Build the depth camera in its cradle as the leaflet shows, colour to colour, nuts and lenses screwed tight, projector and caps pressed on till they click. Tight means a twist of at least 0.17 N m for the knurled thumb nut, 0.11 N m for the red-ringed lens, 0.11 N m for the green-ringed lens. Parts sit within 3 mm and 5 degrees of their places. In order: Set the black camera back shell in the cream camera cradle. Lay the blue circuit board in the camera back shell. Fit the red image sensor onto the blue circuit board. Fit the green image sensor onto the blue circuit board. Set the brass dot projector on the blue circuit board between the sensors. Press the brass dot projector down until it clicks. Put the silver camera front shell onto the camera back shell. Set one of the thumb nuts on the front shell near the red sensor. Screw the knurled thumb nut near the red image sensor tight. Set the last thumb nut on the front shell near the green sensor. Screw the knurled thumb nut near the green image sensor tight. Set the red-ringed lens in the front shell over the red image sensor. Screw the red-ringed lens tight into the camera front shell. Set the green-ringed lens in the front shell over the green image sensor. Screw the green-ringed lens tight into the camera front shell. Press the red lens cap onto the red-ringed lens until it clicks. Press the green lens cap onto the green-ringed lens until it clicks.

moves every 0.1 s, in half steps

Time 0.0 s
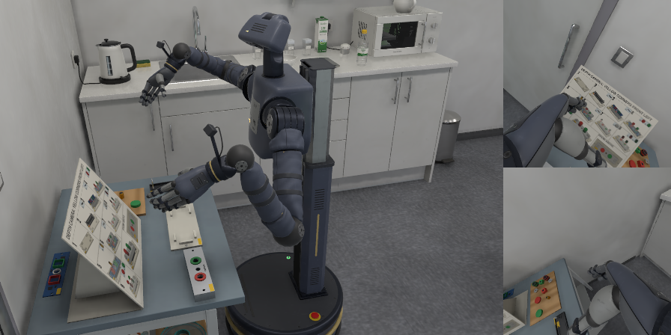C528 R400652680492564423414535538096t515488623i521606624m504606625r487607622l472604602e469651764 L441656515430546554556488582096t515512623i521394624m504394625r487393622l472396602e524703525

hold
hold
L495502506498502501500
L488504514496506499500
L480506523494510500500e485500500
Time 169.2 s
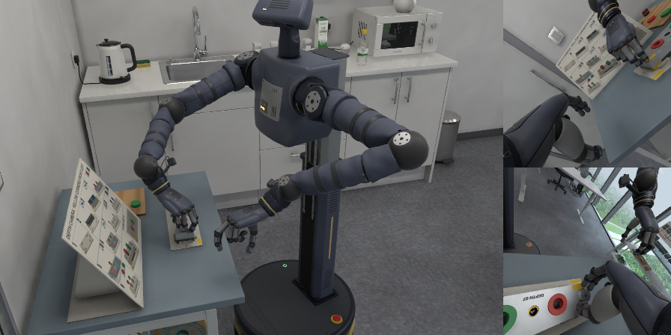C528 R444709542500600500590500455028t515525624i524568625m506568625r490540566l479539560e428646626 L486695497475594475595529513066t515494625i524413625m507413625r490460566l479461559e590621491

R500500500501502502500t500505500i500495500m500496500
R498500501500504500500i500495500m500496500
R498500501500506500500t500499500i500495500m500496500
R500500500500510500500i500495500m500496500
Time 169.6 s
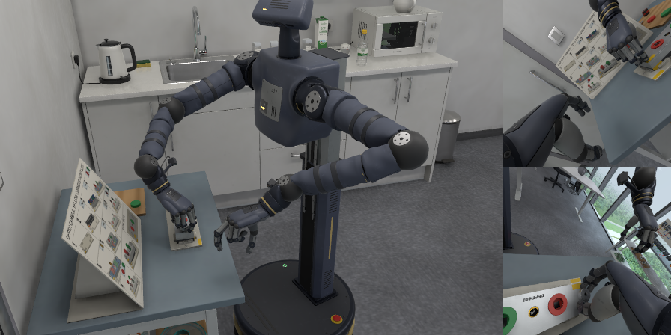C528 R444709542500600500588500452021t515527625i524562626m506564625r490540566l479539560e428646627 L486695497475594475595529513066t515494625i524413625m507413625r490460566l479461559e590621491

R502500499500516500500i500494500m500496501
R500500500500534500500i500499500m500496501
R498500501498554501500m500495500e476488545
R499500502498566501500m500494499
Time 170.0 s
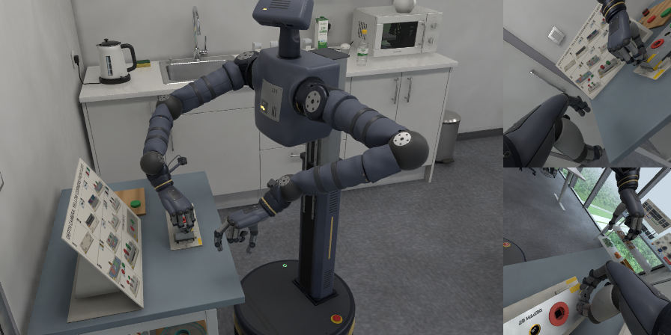C528 R444709542500600500570500428020t515525625i524560626m506560626r490540566l479539560e425645633 L486695496475594475595529513066t515494625i524413625m507413625r490460566l479461559e590621491

R499500502500570500500t500507499i499495499m500497498r500500499l500500499
R499500502500572500500t501514497i498491498m500494497r500500497l500500498e484488536
R499500502500570500500t502521494i498488496m499491495l501500497e494514535
R500500500500570500500m499490495r500500497e505538530
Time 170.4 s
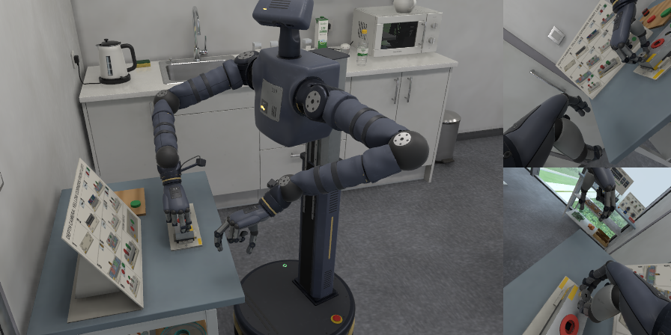C528 R444709542500600501525501403015t514529624i524558626m506559625r490540564l479539558e421643641 L486695496475594475595529513066t515494625i524413625m507413625r490460566l479461559e590621491

R500500500500574500500m499489495r500500497l501500497
R500500500500582500500m500490495r500500497
R500500500500588500500r500500497l500500497
R500500500500594500500t504519494r500500497
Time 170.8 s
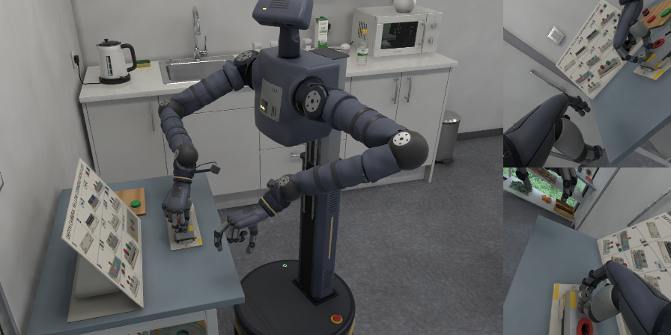C528 R444710542501600500465500406015t514529624i524558626m507559625r491540560l479539554e424652642 L486695496475594475595529513066t515494625i524413625m507413625r490460566l479461559e590621491

R500500500501598502500
R500498500501600502500r500501497l500501498
R500498500501600502500e551534433
R500500500502600501500
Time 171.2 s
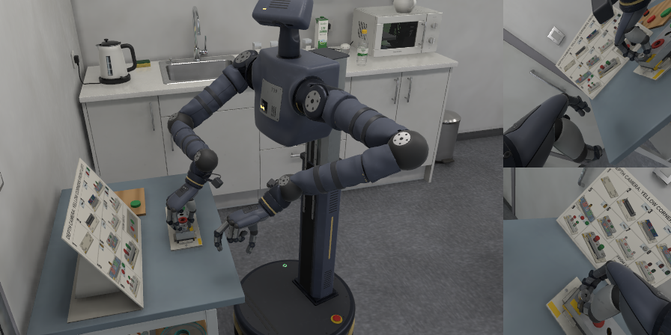C528 R443709542500600499411500453015t515529624i524558626m507559625r491541557l479540552e433662632 L486695497475594475595529513066t515494625i524413625m507413625r490460566l479461559e590621491

R502500499502602499500i497489496r499501499l500501499e553506419
R504500501502602499500e539472413
R502500501504600501500e532448411
R502500501504600501500t504519494m499490496r500501499l500501499e535442416
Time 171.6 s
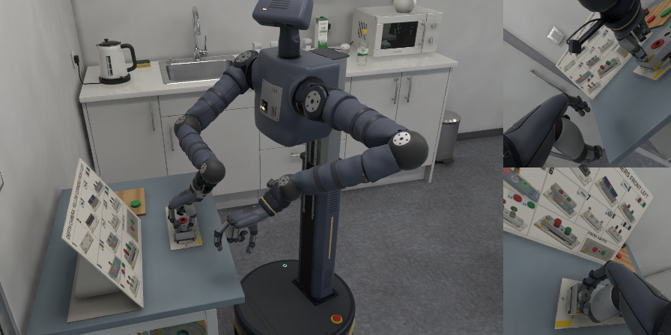C528 R443710542500600499403500526015t514529624i524558626m507559625r490542557l478541551e442658615 L486695497475594475595529513066t515494625i524413625m507413625r490460566l479461559e590621491

R502500501502596499500e541452427
R502500501502580499500e540468444
R502498501502560499500e532478459
R502498499501534498500
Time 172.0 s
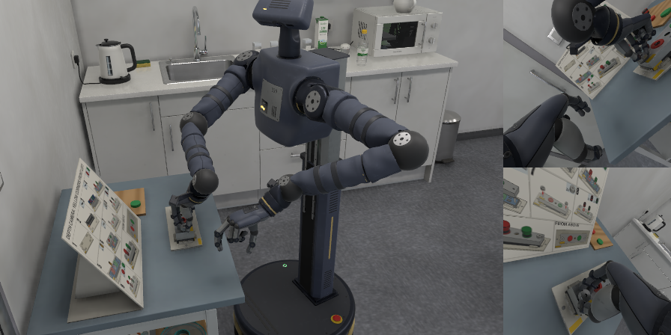C528 R443709543499600500429500571015t514529624i524558626m506559626r490542556l478542551e449651603 L486695497475594475595529513066t515494625i524413625m507413625r490460566l479461559e590621491

hold
Rt504517495i498489496m500491496r500501500
Rt505519494
Rt503513496i498492497m500493497
Rt501504499i499498499m500498499r500499500
R502500499500498500500t499499500i500501500m500501500
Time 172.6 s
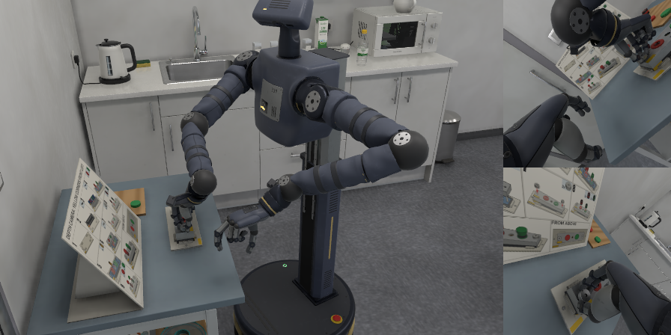C528 R443709543500600500431500572016t515528624i524559626m506559626r490543556l478542551e450650602 L486695497475594475595529513066t515494625i524413625m507413625r490460566l479461559e590621491

R502500499500496500500t500498500i500502500m500502500
R502500499500490500500t500497500i500503500m500503500
R502500499502470499500t500496500i500505500m500505500
R500500500502448499500i500508499m500508499r500499502l500499503
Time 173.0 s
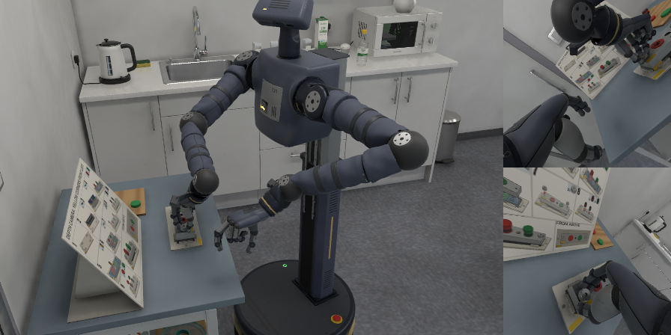C528 R444709542499600500423500564023t514525624i524563626m506563626r490542556l478542551e449650603 L486695496475594475595529513066t515494625i524413625m507413625r490460566l479461559e590621491

R498500501499424498500t501500500i499507499m500508499r500499506e448482536
R498500501499408498500i500503500m500503500r500499505l501498506e440486551
R501500502500400500500l500500504e445510567
R501500502500398500500t500501500i500499500r500500502l500500502e450522578
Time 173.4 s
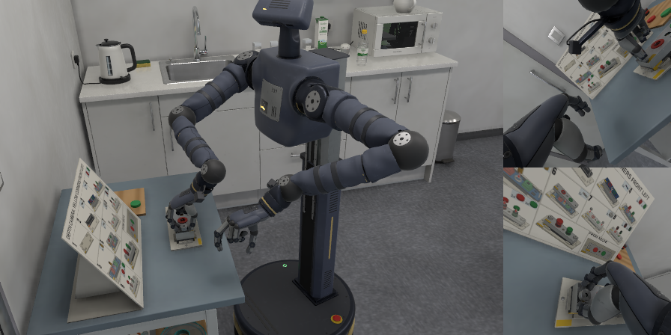C528 R444710542500600500400500506029t515525624i524569626m506569625r490541561l478540556e437649614 L486695497475594475595529513066t515494625i524413625m507413625r490460566l479461559e590621491

R500500500500398500500m500499500r500500502l500500502e449510580
R500500500500398500500
R500500500499398498500r500500502
R500500500499398498500r500500502l500500501e456464568
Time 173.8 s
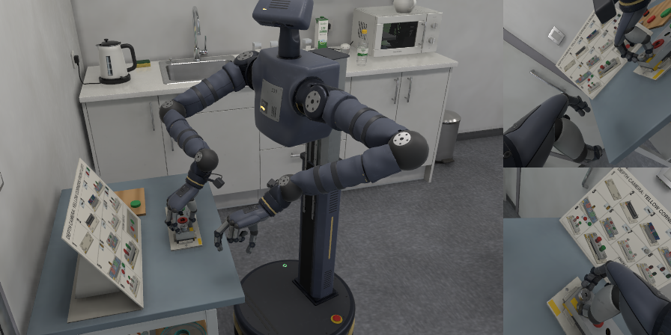C528 R444710542500600501424500435028t515526624i524568625m506568625r490541563l478540558e427648630 L486695497475594475595529513066t515494625i524413625m507413625r490460566l479461559e590621491

R500500500499398498500l500500501
R498500501499402498500r500500502e470452540
R498500499498416499500
R498500499498428499500l501499501
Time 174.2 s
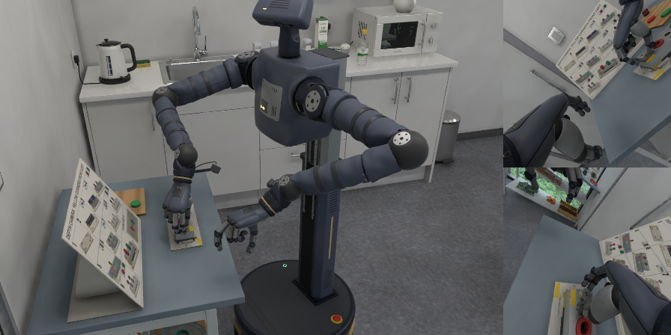C528 R444710542499600501485501401027t515526624i524568625m506568625r490541566l478540559e420638639 L486695497475594475595529513066t515494625i524413625m507413625r490460566l479461559e590621491

R498500499499434498500
R496500499499440498500
R496498499499444498500
R498500499500444500500
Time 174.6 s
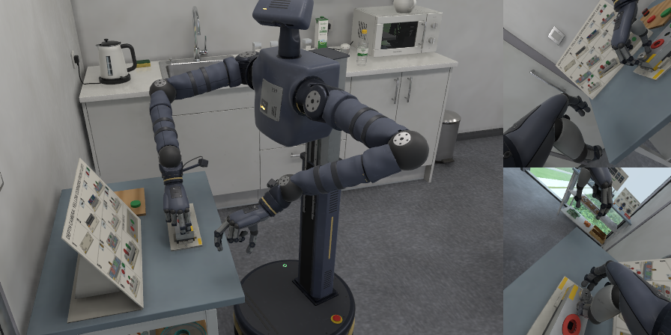C528 R444709542500600500530500405027t515526624i524568625m506568625r490541566l479539560e420633637 L486695497475594475595529513066t515494625i524413625m507413625r490460566l479461559e590621491

R499500498500438500500e515556493
R502500499500428500500e526576482
R501500502500422500500
R500500500500428500500
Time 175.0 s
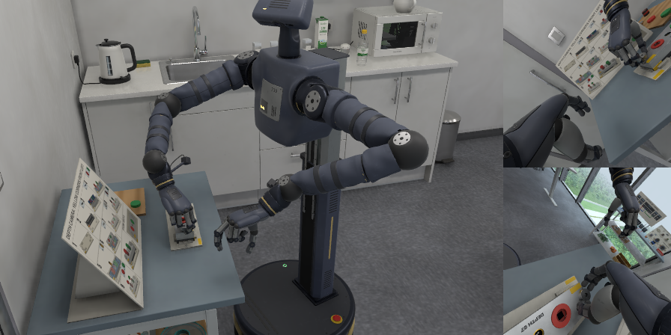C528 R444709542500600500573500431027t515526624i524568625m506568625r490541566l479539560e424644633 L486694497475594475595529513066t515494625i524413625m507413625r490460566l479461559e590621491

R501500498500440500500
R502500499500462500500
hold
hold
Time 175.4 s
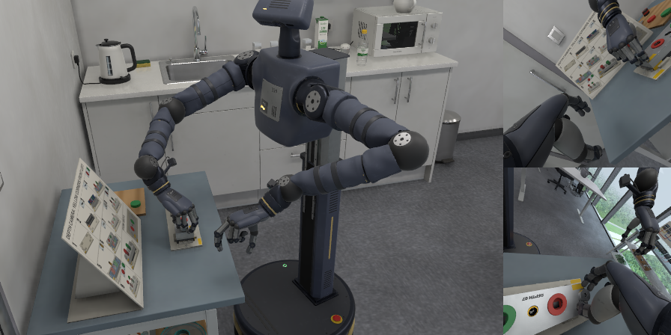C528 R444709542500600500590500456027t515526624i524568625m506568625r490541566l479539560e428646626 L486695496475594475595529513066t515494625i524413625m507413625r490460566l479461559e590621491

hold
Rt500503500i500497500m500496500
R499500498500502500500t500504500i500496500m500495500
R500500500500504500500t500504500i500496500m500495500
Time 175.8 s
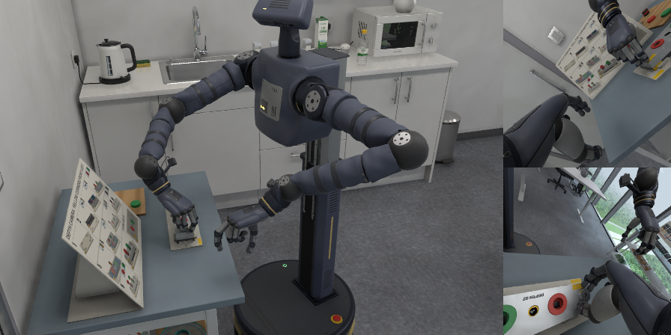C528 R444709542500600500589500455023t515527624i524566625m506565625r490541566l479539560e428646626 L486695497475594475595529513066t515494625i524413625m507413625r490460566l479461559e590621491

R498500501500506500500t500499500i500496500m500495500
R500500500500510500500i500496500m500495500
R500500500500516500500i500496500m500499500
R500500500500534500500i500495500
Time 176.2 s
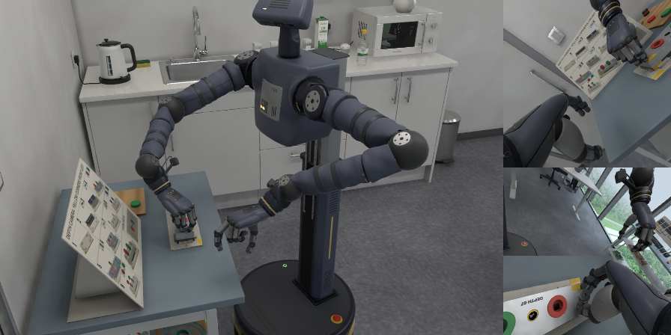C528 R444709542500600500586500448020t515526624i524561625m506561626r490541566l479539560e427646628 L486695497475594475595529513066t515494625i524413625m507413625r490460566l479461559e590621491

R498500501500554500500i500495500e476490547
R499500502500566500500t500505499i500499499m500497499
R497500503500570500500t501511498i499497498m500494498r500500498l500501498
R498500501500572500500t501516496i498494497m500491497r500500497l501500497e484486536
